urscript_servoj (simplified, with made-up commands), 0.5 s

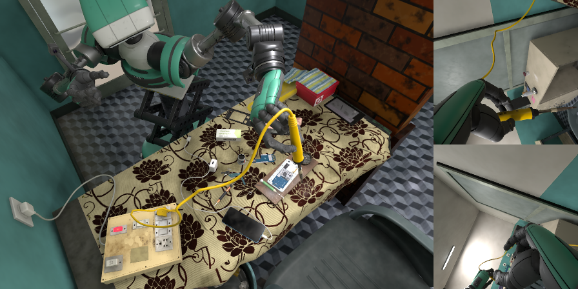R joints 97 4 -57 97 18 -29 157, 491 247 521, -16 91 39, 98 17 1, 25, tips 15 19 124, 15 74 125, 7 44 74, -10 40 66, -21 39 59. L joints 25 136 -15 60 -45 42 104, 481 730 520, 30 84 -46, -94 34 1, 12, tips 15 -32 124, 24 -57 124, 6 -61 125, -10 -43 56, -22 -42 50. Torso joints 133. Camera 799 755 937, -50 -30 -81, -44 90 -7
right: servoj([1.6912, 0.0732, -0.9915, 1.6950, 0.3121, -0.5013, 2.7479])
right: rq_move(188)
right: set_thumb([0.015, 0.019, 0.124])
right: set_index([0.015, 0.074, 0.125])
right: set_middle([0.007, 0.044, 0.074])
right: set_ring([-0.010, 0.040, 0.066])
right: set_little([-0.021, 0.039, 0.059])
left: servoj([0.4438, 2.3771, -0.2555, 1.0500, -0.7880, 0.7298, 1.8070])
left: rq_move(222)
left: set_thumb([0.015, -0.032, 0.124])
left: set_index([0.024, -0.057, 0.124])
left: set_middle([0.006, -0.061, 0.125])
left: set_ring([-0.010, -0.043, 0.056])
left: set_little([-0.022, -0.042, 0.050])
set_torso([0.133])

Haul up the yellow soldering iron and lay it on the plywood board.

right: servoj([1.8800, 0.2023, -1.0882, 1.7319, 0.5933, -0.5324, 2.6396])
right: rq_move(190)
right: set_middle([0.007, 0.044, 0.073])
left: servoj([0.4704, 2.3459, -0.2874, 1.0076, -0.7459, 0.8602, 1.8218])
left: rq_move(255)
left: set_thumb([0.016, -0.050, 0.118])
left: set_index([0.022, -0.052, 0.123])
left: set_middle([0.006, -0.050, 0.120])
left: set_little([-0.021, -0.041, 0.051])
